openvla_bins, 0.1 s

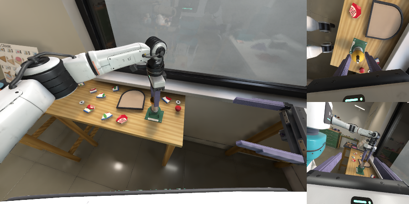R 258 53 301, -94 -20 26, 30 -83 47, 128. L 7 -11 541, 0 66 75, -24 -73 64, 56. Base. Camera 1327, 0 -66 -75

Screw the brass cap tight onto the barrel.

128 128 128 128 128 128 255 128 128 128 128 128 128 33 128 128 128
